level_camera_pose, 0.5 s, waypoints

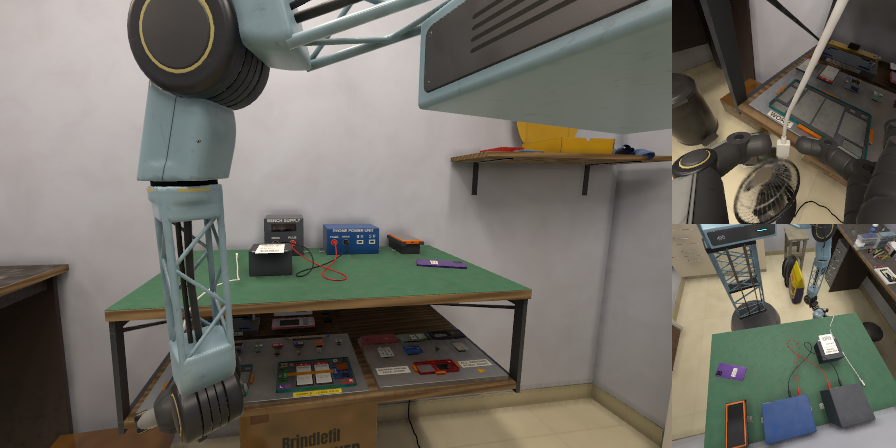R -324 456 590, -51 53 68, 77 -8 64, 28, tips 0 -27 158, 30 124 157, 0 25 160, -30 125 157. Camera 1076, 0 12 99, 100 -1 0
R419614397449553568577492564028t500500500i500500500m500500500r500500500

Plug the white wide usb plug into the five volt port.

R419614397449553568577492564006t500510499i500499501m500488498
